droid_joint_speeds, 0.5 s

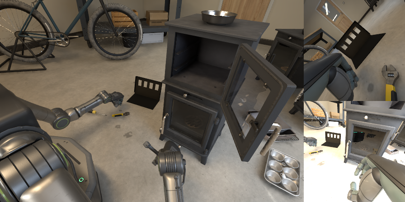R joints -3 59 135 58 -65 48, 459 -351 264, 0 43 -90, 100 0 0, 11, tips 21 35 128, 21 76 130, 8 52 89, -12 48 78, -26 46 71. L joints 32 6 64 -14 -45 12, 823 285 51, 26 23 -94, -96 1 -26, 0, tips 25 -52 95, 21 -57 148, 7 -52 89, -12 -48 78, -27 -46 71. Torso joints 62. Camera 56 -580 921, 66 46 -59, 59 -81 3

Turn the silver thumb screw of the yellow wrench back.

[0.00, 0.00, 0.00, 0.00, 0.00, 0.00, 0.90, 0.000, 0.000, 0.000, 0.000, 0.000, 0.000, 0.000, 0.000, 0.000, 0.000, 0.000, 0.000, 0.000, 0.000, 0.000, -0.16, -0.02, 0.13, 0.82, 0.21, -0.67, 1.00, 0.000, 0.000, 0.000, 0.000, 0.000, 0.000, 0.000, 0.000, 0.000, 0.000, 0.000, 0.000, 0.000, 0.000, 0.000, 0.000]
